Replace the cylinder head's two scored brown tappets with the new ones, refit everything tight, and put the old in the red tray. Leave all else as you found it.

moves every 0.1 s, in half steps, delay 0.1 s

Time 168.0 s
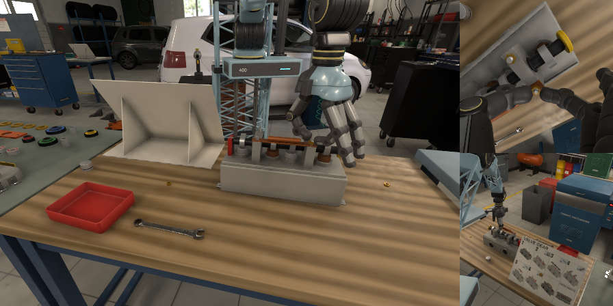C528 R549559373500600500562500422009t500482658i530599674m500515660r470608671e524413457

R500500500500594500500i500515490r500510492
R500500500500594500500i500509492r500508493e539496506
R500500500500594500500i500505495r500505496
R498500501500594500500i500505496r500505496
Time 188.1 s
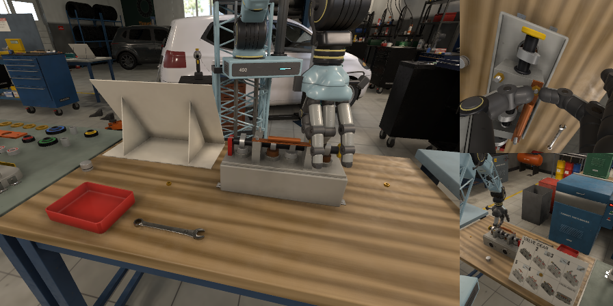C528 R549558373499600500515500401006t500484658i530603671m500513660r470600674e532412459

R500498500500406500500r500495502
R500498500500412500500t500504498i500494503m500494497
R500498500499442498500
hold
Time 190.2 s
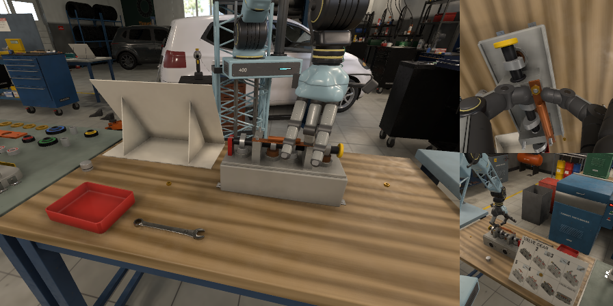C528 R549558373500600500444500417013t500481658i530624658m500517660r470624658e539412460

R500500500502594499500
R499500498500588500500r500502498
R500500500500556500500i500502498
hold
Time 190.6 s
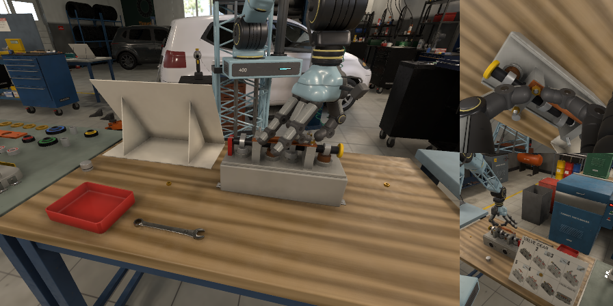C528 R549558373500600500406500467013t500481658i530623659m500517660r470623658e548413461

hold
hold
Rt500502500i500502498m500499500r500502498
hold
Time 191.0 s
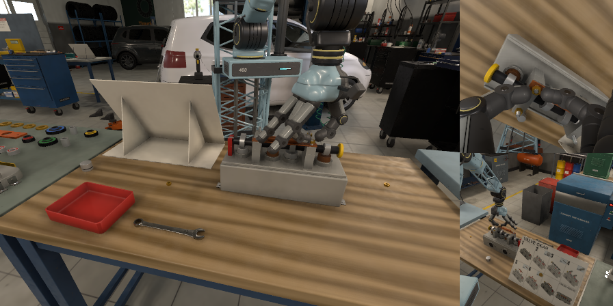C528 R550558373500600500405500470013t500481658i530623659m500517660r470623659e549413461

Rt500503499i500501499m500495498r500501499
R500500500501498502500t500501500i500502498m500499500r500502498
R500500500501494502500
R500500500500484500500t500504498i500501499m500493497r500501499
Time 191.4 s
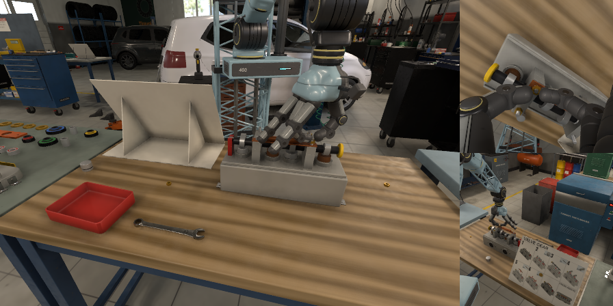C528 R549558373500600501405500469008t500483658i530621660m500514659r470622660e549413461

R500500500499454498500t500509495i500498502m500486492r500497502
R500498500498424501500t500511494i500494505m500483490r500494505
R501498502498408501500t500508495i500491507m500486492r500492506
R501498502500406500500t500507496i500491507m500489494r500494504
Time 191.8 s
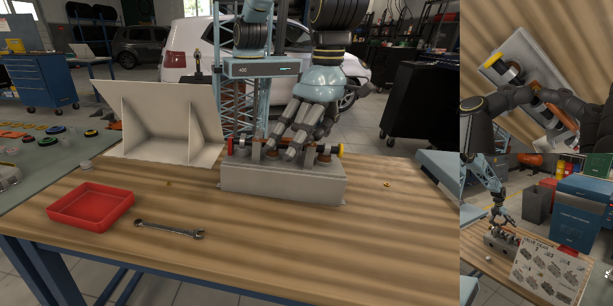C528 R549558373499600500424499435006t500484657i530617663m500513659r470615665e545413461

R500498500500406500500t500506497i500493505m500489495r500495503
R500498500500406500500m500490495
R500498500499406498500t500505497m500491495r500502498
R500500500499406498500i500498501m500492495
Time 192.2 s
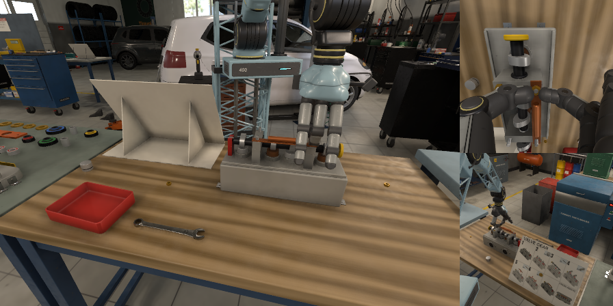C528 R549558373499600500481500402006t500484658i530609670m500513660r470603673e537412459

R500498500500406500500t500504498i500498501m500493496r500505497
R500498500498406501500t500503498i500497502m500494497
R500498500500404500500i500496502
R500498500500412500500m500495497
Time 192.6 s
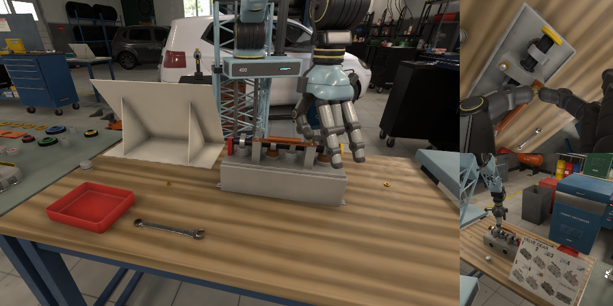C528 R549558373499600500540500408006t500484658i530607671m500513660r470605672e528412458

R500500500500444500500t500504498m500494497
R500500500499478498500i500497502
Ri500496502
Ri500497501m500495497
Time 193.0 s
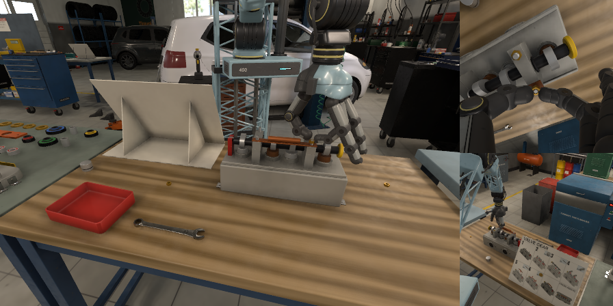C528 R549558373500600499574499433006t500484658i530602674m500513660r470608671e522413457

Rt500503499i500500499m500496498
Rt500501499i500502499m500499499
R500500500500502500500t500499500m500501500
R500500500500508500500i500501500
R500500500500518500500t500498500m500502500
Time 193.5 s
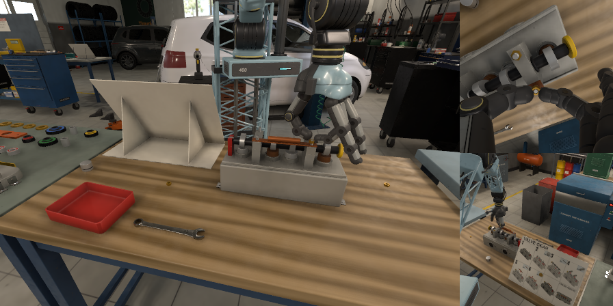C528 R549558373500600499573499432006t500484658i530601673m500513660r470608671e522413457

R500500500500546500500t500497500i500509495m500503500r500506496
R500500500501576502500i500515490m500503500r500511491
R500500500503592500500i500514491
R500500500502594499500i500511491r500506495e536496506
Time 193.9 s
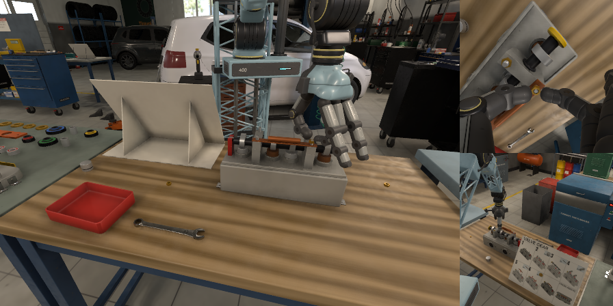C528 R549558373500600499550500413011t500481658i530609669m500516660r470612668e527412458

R498500501500594500500i500509492r500506495
R498500501500594500500i500507494r500513489
R503500500500594500500i500505496
R500500500500594500500
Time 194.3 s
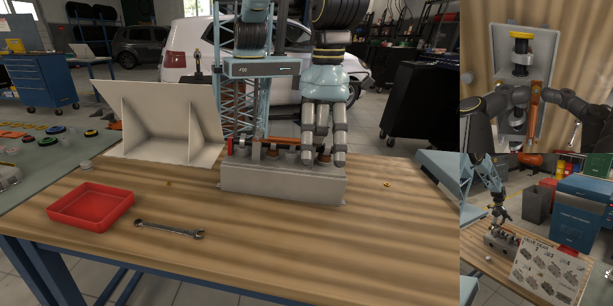C528 R550558373500600500476500403013t500481657i530623658m500517660r470618663e535412459

R498500501500594500500r500505496
R500500500502594499500r500504496
R500500500502594499500r500502498
R500500500501588502500
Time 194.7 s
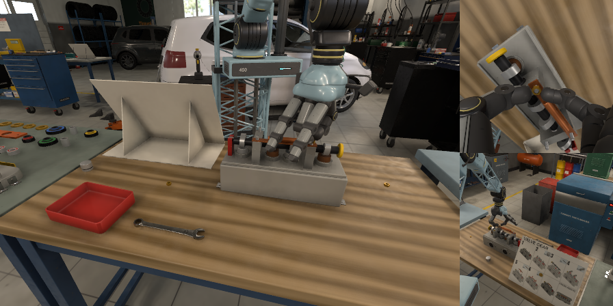C528 R549558373500600500420500440013t500481658i530624657m500517660r470624657e544412461

R500500500501556502500
R502500499500522500500
R497500500
hold
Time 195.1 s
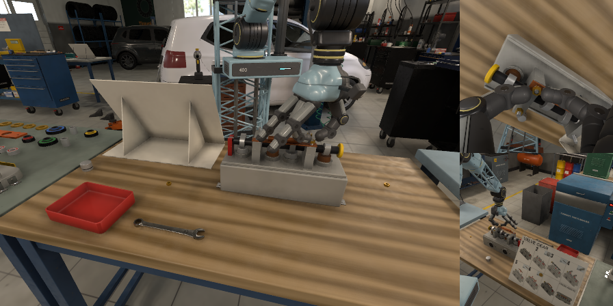C528 R549558373500600500404500471013t500481658i530624657m500517660r470625657e550413461

hold
hold
R500500500500498500500t500503500m500497500
R500500500t500501500m500498499
Rt500505498i500495504m500491496r500495504
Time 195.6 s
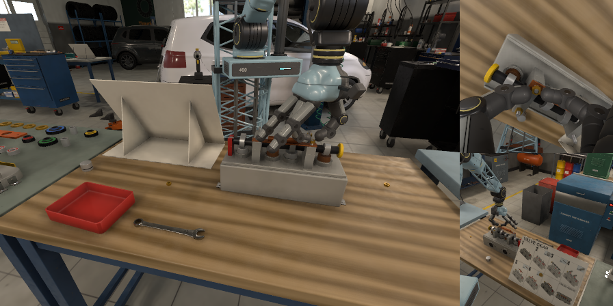C528 R549558373500600500405500470012t500481658i530624657m500516660r470625657e550413461

R500500500500498500500t500502500i500501500m500498500r500499500
R500500500500494500500t500502499i500501500m500497499r500500501
R501500502500484500500t500505497i500496504m500491495r500496504
R500500500498456501500t500507496i500493506m500487493r500494505
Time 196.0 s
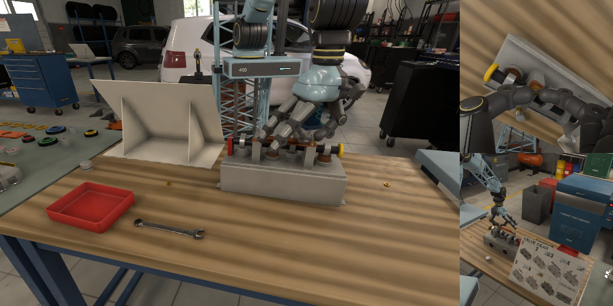C528 R549558373500600500405500468006t500484657i530624658m500514659r470623658e549413461

R500498500498424501500i500491507r500492506
R500498500500408500500i500491506r500492506
R500500500500406500500i500492506r500492505
R500500500500406500500t500506497i500492505m500489494r500492505
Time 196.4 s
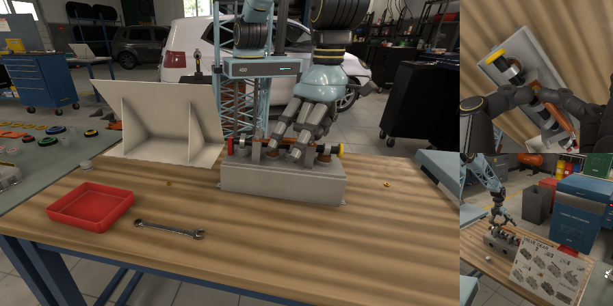C528 R549558373499600500429500429006t500484657i530614666m500513660r470615665e544412461

R501498502499406498500i500492505m500490495r500492505
R500500500500406500500t500505498i500493504m500491495r500492505e447498493
R500500500500406500500i500493504r500492505
R500500500500406500500t500504498i500494503m500492496r500491504
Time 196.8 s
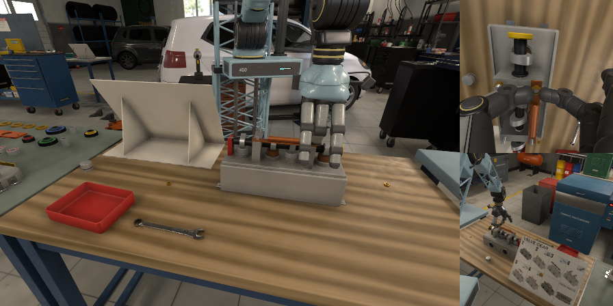C528 R549558373499600500489500401006t500484657i530605672m500513660r470605671e534412459

R500500500499406498500i500495502r500494503
R500498500499406498500t500503498i500496502m500493496r500495502
R500498500500412500500i500496502
R500500500500444500500m500494496
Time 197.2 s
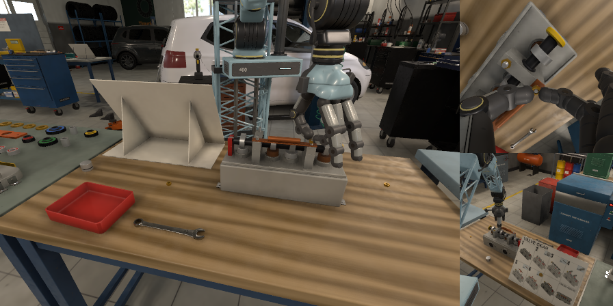C528 R549558373500600499547500412006t500484657i530598675m500513660r470597675e525412458

R500500500500478500500m500494497
hold
hold
Rt500502499m500496498
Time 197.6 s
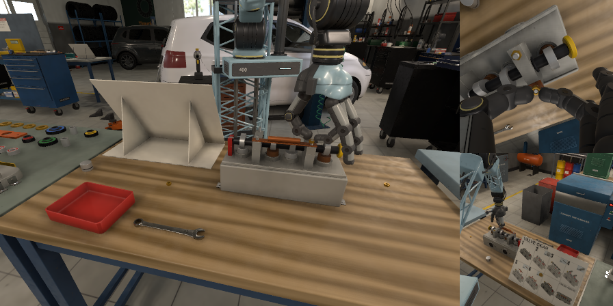C528 R549558373500600500574500433006t500484657i530595676m500513660r470595676e521413457

R500500500500502500500t500501499m500498499
R500500500500508500500t500499500m500501500
R500500500500518500500
R500500500500548500500t500499500m500502500
R500500500500576500500t500497500i500510495m500503500r500510495
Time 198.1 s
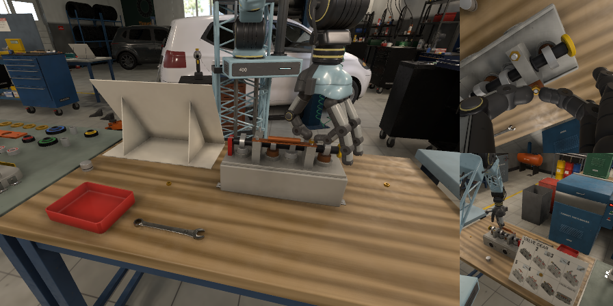C528 R549558373500600500570500428007t500484657i530595676m500514660r470595676e522413457

R500498500500592500500i500517491m500503500r500516491
R500498500500594500500i500517490r500517490
R500500500502594499500i500513491r500515490
R501502502502594499500i500510492r500512492
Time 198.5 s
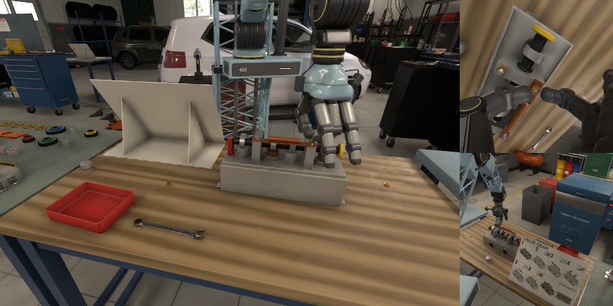C528 R549558373500600500517500401012t500481657i530610669m500517660r470609668e531412459

R500502500500594500500t500500501i500511491r500509493
R500500500500594500500r500507494
R500498500500594500500
R498500501500594500500i500502498
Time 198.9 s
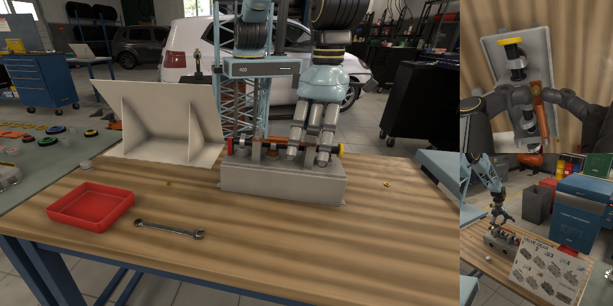C528 R549558373500600500451500413013t500481658i530623659m500517660r470622659e540412460

R501500502500594500500
R501500502502588499500
R500500500500556500500
R499500498
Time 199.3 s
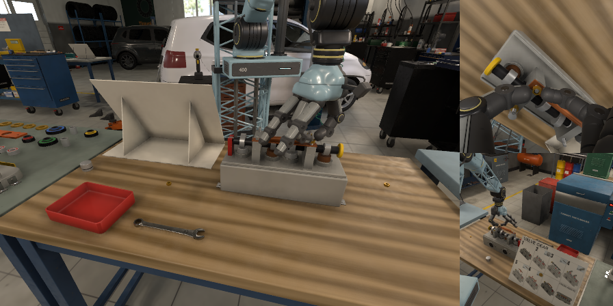C528 R550558373500600500408500462013t500481658i530624657m500517660r470624657e548413461

hold
hold
Rt500504500m500497500
Rt500502499m500498499
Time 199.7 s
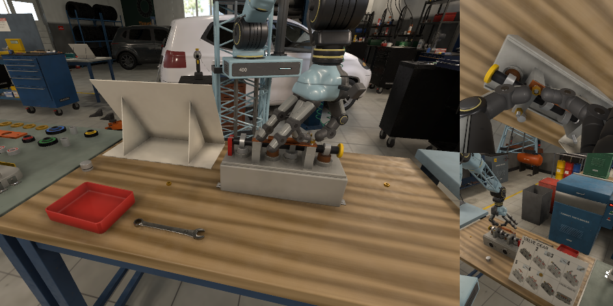C528 R549558373500600500405500470013t500481658i530625657m500517660r470624657e550413462

Rt500506497i500495504m500491496r500497503
R500500500500498500500t500502500i500501500m500498500r500501500
R500500500500494500500t500502499i500500501m500496499r500500501
R500500500500486500500t500505497i500495504m500490495r500493505
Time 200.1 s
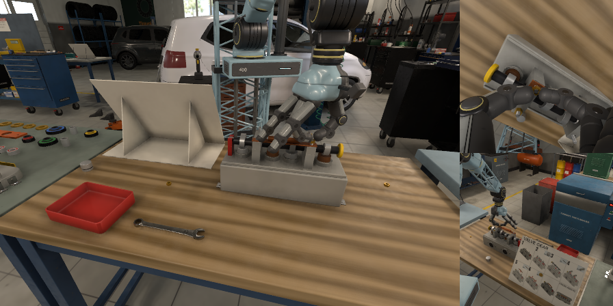C528 R549558373500600500405499469006t500484657i530623658m500514659r470624657e550413462

R500500500500460500500t500507496i500493506m500487493
R500500500500434500500t500506496i500490508m500489493r500491507
R500500500500420500500t500507497i500494504m500488494r500495503
R500500500500416500500t500506497i500496503m500489495r500498502
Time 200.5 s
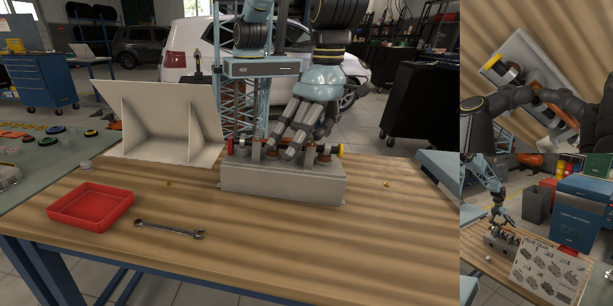C528 R549558373500600500420500440006t500484657i530612667m500514659r470611668e546412461

R500500500500416500500i500499501m500490495
R500500500500418500500t500505497i500501499m500491495r500501499
R498500501500418500500m500492496
R498500501498418501500t500504498m500493496r500498501
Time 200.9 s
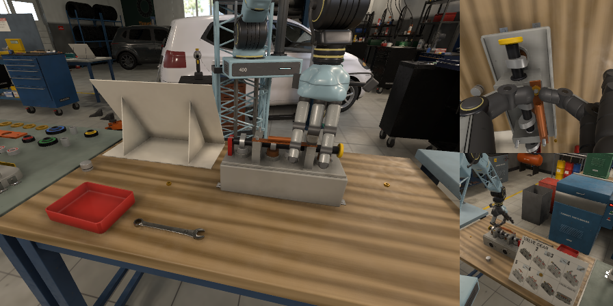C528 R549558373500600500468500405006t500484658i530608670m500513660r470608670e539412460

R498500501498418501500i500496502r500496502e456502495
R500500500500418500500i500495503m500494497r500495503
R500500500500418500500t500503498i500494503r500495503
R500498500500424500500i500495503r500495502
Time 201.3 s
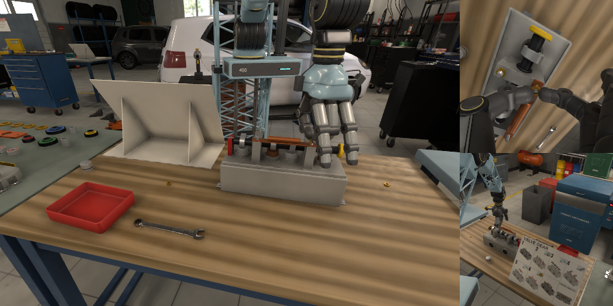C528 R549558373500600500527500404006t500484658i530604672m500513660r470604672e530412459

R500496500500452500500i500496502r500497501
R500494500500482500500i500496502r500498501
R500490500500498500500i500498501r500496502
R500486500i500498501m500495497
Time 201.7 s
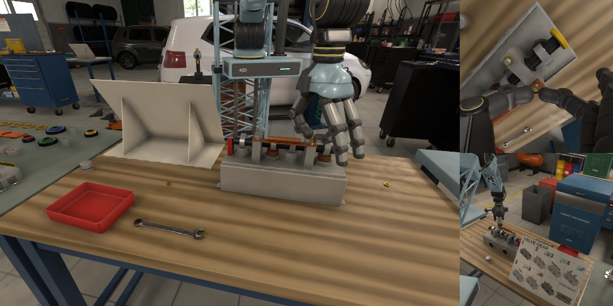C528 R549557373500600499554500416006t500484658i530599675m500513660r470600674e525412458

R499482498
R500480500
R501478502
R501480502
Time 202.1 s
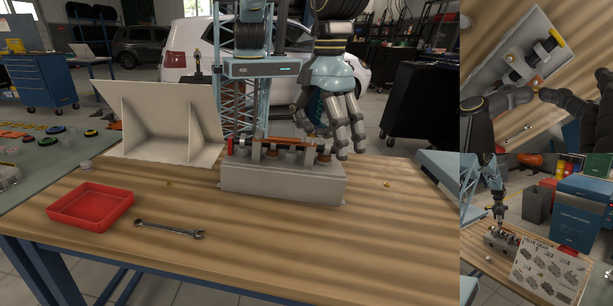C528 R549553373500600499553500415006t500484658i530598675m500513660r470596676e525411460

R500488500
hold
R500500500
hold
R500498500
R503490500
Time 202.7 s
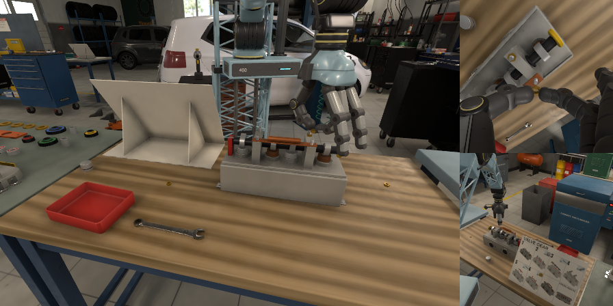C528 R549551373500600500553500415006t500484658i530598675m500513660r470596676e525409461

R507482499500502500500
R515480495499506498500
R525486492499508498500
R535498488499512498500
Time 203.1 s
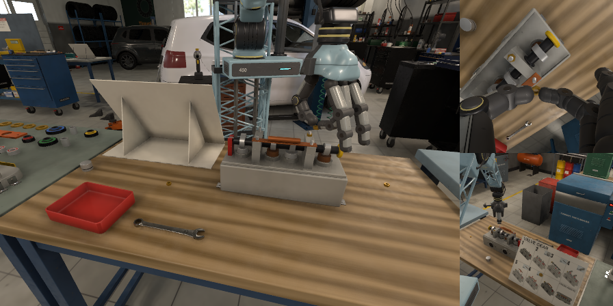C528 R551548373500600499552499414006t500484658i530598675m500513660r470596676e525408462

R546506487499516498500
R558518485496520498500
R570528480493522498500
R585538477493528498500
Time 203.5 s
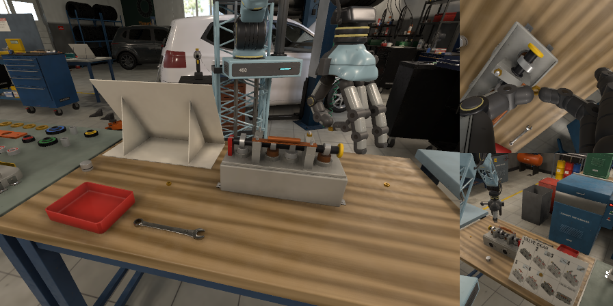C528 R558549370501600498544498410006t500484658i530598675m500513660r470596676e531410460

R594544475493530498500
R590544476493528498500
R578540478493526498500
R565538481493522498500
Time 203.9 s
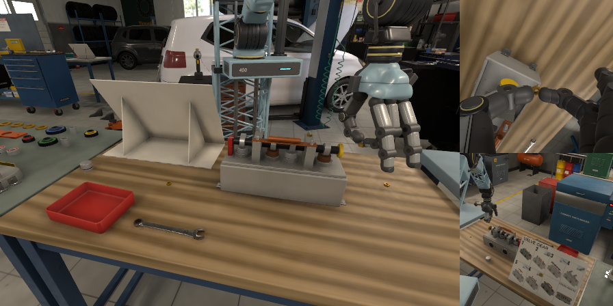C528 R578558365501600493523493403006t500484658i530598675m500513660r470596676e544418456

R559540483493520498500
R555542484494518500500
R551542485496516498500
R545544488496514498500
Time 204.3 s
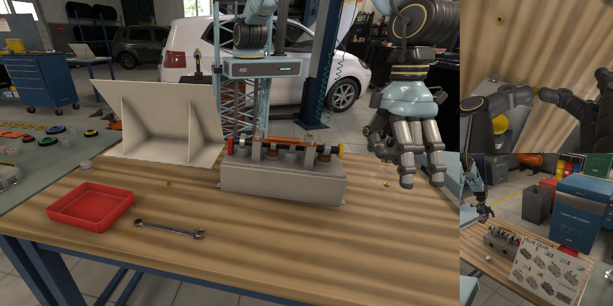C528 R591566361500599489508489401006t500484658i530598675m500513660r470596676e556425453

R538544489496514498500
R535544491497512500500
R530548492497510500500
R523550493497508500500
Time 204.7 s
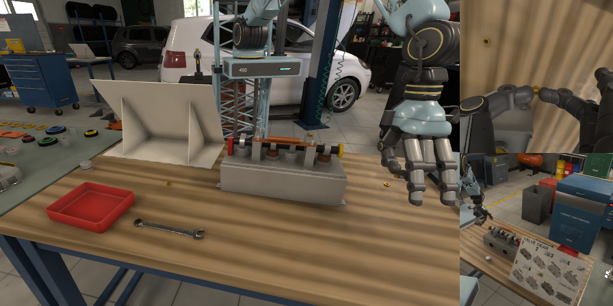C528 R599575359500599488498488401006t500484658i530598675m500513660r470596676e564433450

R517550496497506500500
R512550495
R506552498498502501500
R503554500
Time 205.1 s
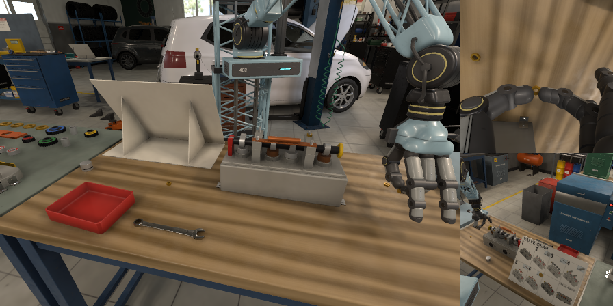C528 R603586358499599487494486401006t500484658i530598675m500513660r470596676e569441447

R503550500
R501536502499500498500
R500520500
R498512501
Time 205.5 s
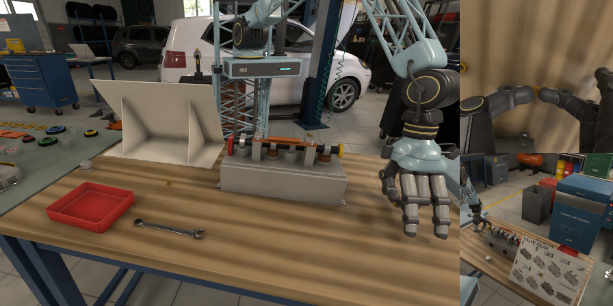C528 R604596357498599486493486401006t500484658i530598675m500513660r470596676e571447445

R500510500
R500508500
hold
hold
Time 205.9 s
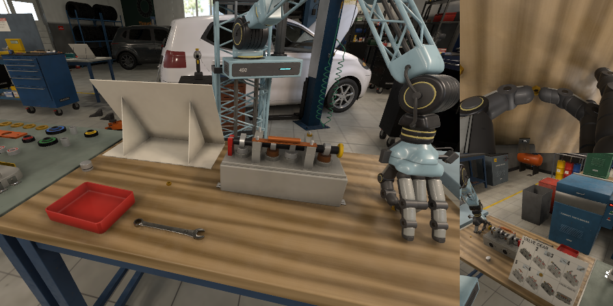C528 R604598357499599486493486401006t500484657i530598675m500513660r470596676e571449444

Rt500502499m500497498r500499500
Rt500500501m500499500r500501500
Rt500499500m500501500r500501500
R500498500
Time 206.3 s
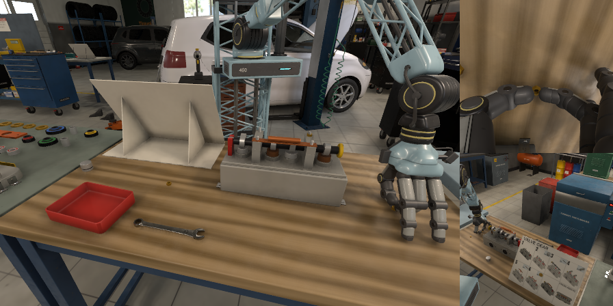C528 R604598357499599486493486401006t500484657i530598675m500514660r470596676e571449444

R500492500t500498500m500502500r500499500
R500480500t500495500i500512493m500505500r500512493
R498460501i500516490r500520488
R498442501i500516490r500522486
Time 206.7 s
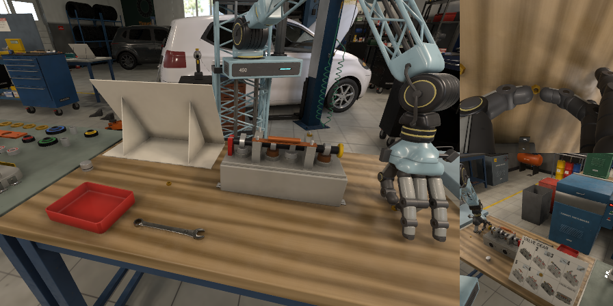C528 R604597357499599486493486401009t500483658i530598675m500515660r470596676e571448445

R494436502i500515489r500514490
R491438505i500512491r500509493
R485444507503498500500r500505496
R481446511503496500500i500504496r500504496
